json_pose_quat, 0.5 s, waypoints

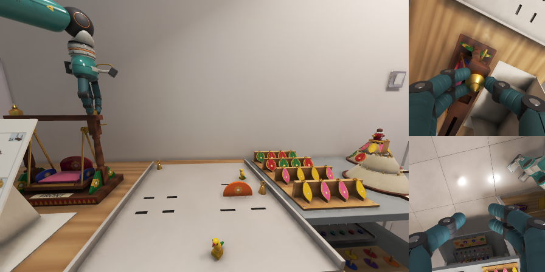R 363 -407 328, 1 1 -100, -65 76 0, 29, tips 0 -24 145, 12 23 146, -12 23 147. L 223 625 284, 0 0 -100, -33 -94 0, 16, tips 0 17 145, 12 -16 146, -12 -16 146. Base. Head 46 11. Camera 173 67 287, 68 70 -20, 72 -70 0
{"right": {"position": [0.363, -0.407, 0.328], "rotation": [0.008, -0.345, 0.938, 0.004], "gripper": 0.029, "thumb": [0.000, -0.024, 0.145], "index": [0.012, 0.023, 0.146], "middle": [-0.012, 0.023, 0.147]}, "left": {"position": [0.223, 0.625, 0.284], "rotation": [0.000, 0.986, -0.169, 0.001], "gripper": 0.016, "thumb": [0.000, 0.017, 0.145], "index": [0.012, -0.016, 0.146], "middle": [-0.012, -0.016, 0.146]}, "base": [0.000, 0.000, 0.000], "head": [0.798, 0.200]}

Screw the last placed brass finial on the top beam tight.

{"right": {"position": [0.363, -0.407, 0.327], "gripper": 0.030, "thumb": [0.000, -0.024, 0.146]}, "left": {"position": [0.224, 0.626, 0.283], "rotation": [0.001, 0.986, -0.166, 0.001], "gripper": 0.027, "thumb": [0.000, 0.023, 0.145], "index": [0.012, -0.021, 0.146], "middle": [-0.012, -0.021, 0.146]}, "head": [0.796, 0.200]}
